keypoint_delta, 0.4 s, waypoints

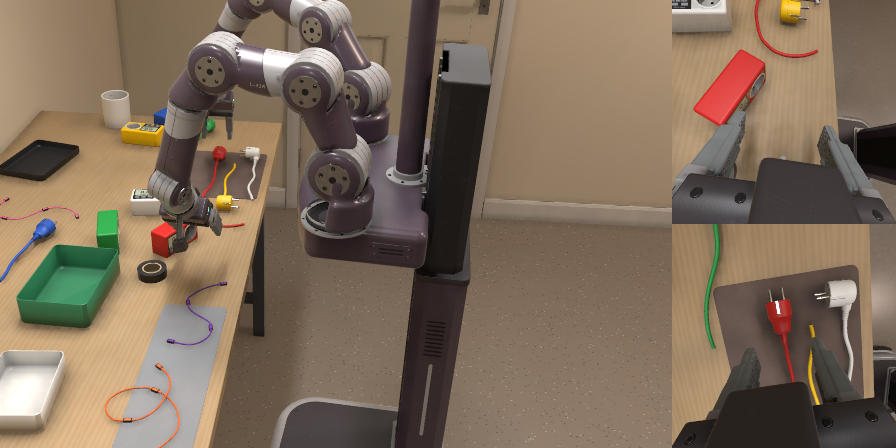R -280 859 1881, 0 97 26, 100 0 1, 57. L -260 864 1412, 10 76 64, 99 1 -16, 81. Base. Camera 1766, 2 51 86, 100 -4 0

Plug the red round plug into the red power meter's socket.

R500511502504500500495500500 L489498504502504492503502500 B500500500
